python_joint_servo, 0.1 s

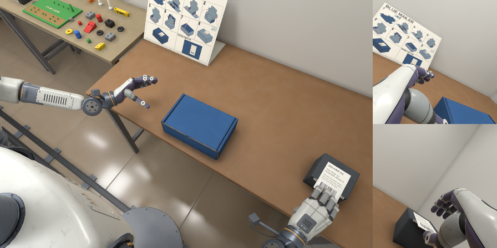R joints 56 86 -110 113 -60 -68 142, 490 -469 891, 80 -19 -58, 56 -11 82, 39, tips 15 20 124, 21 74 125, 4 74 125, -12 75 122, -27 77 109. L joints 53 70 -94 115 109 33 28, 527 186 924, 40 -87 -27, -91 -35 -21, 96, tips 15 12 123, 21 -106 124, 4 -106 126, -13 -107 122, -28 -103 103. Torso joints 685. Base. Camera 177 -250 1588, 40 31 -86, 55 -83 -5
right.servo_j([0.982, 1.503, -1.920, 1.981, -1.047, -1.180, 2.477])
right.gripper.move(0.039)
right.move_thumb(0.015, 0.020, 0.124)
right.move_index(0.021, 0.074, 0.125)
right.move_middle(0.004, 0.074, 0.125)
right.move_ring(-0.012, 0.075, 0.122)
right.move_little(-0.027, 0.077, 0.109)
left.servo_j([0.926, 1.219, -1.646, 2.007, 1.897, 0.572, 0.494])
left.gripper.move(0.096)
left.move_thumb(0.015, 0.012, 0.123)
left.move_index(0.021, -0.106, 0.124)
left.move_middle(0.004, -0.106, 0.126)
left.move_ring(-0.013, -0.107, 0.122)
left.move_little(-0.028, -0.103, 0.103)
torso.move(0.685)
base.move(0.000, 0.000, 0.000)

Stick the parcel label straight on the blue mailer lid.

right.servo_j([0.950, 1.495, -1.924, 1.886, -1.112, -1.219, 2.591])
right.gripper.move(0.040)
left.servo_j([0.926, 1.219, -1.646, 2.006, 1.895, 0.573, 0.496])
left.move_index(0.021, -0.105, 0.124)
left.move_ring(-0.013, -0.106, 0.122)
left.move_little(-0.029, -0.105, 0.102)
